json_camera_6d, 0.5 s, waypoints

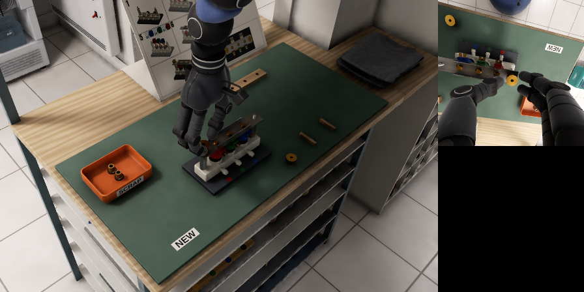R -30 -17 912, -6 72 70, -62 52 -59, 28, tips 0 -26 177, 15 25 178, -15 25 178. Base. Camera 785, 4 -69 -72
{"arm": {"position": [-0.030, -0.017, 0.912], "rotation": [0.783, 0.466, -0.411, -0.619, 0.521, -0.588], "gripper": 0.028, "thumb": [0.000, -0.026, 0.177], "index": [0.015, 0.025, 0.178], "middle": [-0.015, 0.025, 0.178]}, "base": [0.000, 0.000, 0.000]}

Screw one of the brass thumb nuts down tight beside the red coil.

{"arm": {"position": [-0.032, -0.018, 0.913], "rotation": [0.956, -0.187, 0.225, 0.292, 0.666, -0.686], "gripper": 0.029, "thumb": [0.000, -0.026, 0.177], "index": [0.015, 0.025, 0.178], "middle": [-0.015, 0.025, 0.178]}, "base": [0.000, 0.000, 0.000]}
